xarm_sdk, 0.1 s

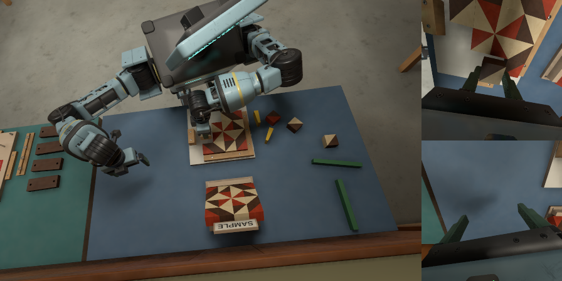R 457 -382 171, -1 0 -100, 0 100 0, 110. L 378 -73 108, -1 -1 -100, 98 -22 0, 47. Base. Camera 784 -107 937, -39 5 -92, 32 94 -9
right.set_servo_cartesian([456.9, -381.7, 171.3, -180.0, -0.8, 180.0])
right.set_gripper_position(850)
left.set_servo_cartesian([378.0, -72.6, 107.6, -179.8, 0.6, 77.2])
left.set_gripper_position(363)
base.move(0.0, 0.0, 0.0)

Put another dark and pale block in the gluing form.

right.set_servo_cartesian([457.3, -381.4, 171.1, -180.0, -0.8, 180.0])
left.set_servo_cartesian([377.1, -74.3, 105.6, -179.8, 0.7, 77.2])
left.set_gripper_position(289)
base.move(-0.1, 0.0, 0.0)
